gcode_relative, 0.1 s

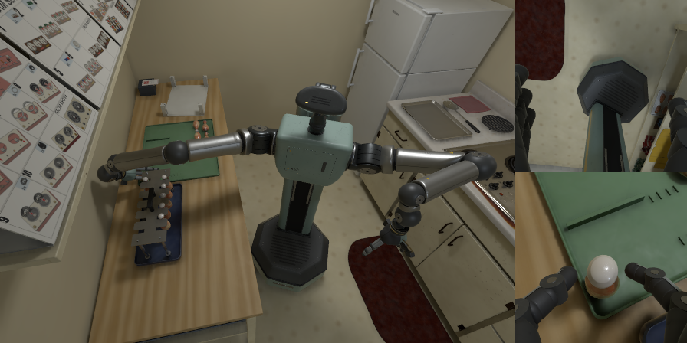R 192 -834 77, -71 -1 -70, -6 100 5, 45, tips 0 -32 145, 23 101 130, 0 31 146, -23 100 131. L 354 340 132, 0 1 -100, 48 -88 -1, 126, tips 0 76 145, 23 -74 147, 0 -74 147, -23 -74 147. Base. Camera 953 -29 1106, -66 -16 -74, -24 97 1

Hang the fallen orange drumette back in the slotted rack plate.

T1 G91 G1 X0.0 Y0.0 Z0.0 A0.0 B0.0 C0.0 S46.3
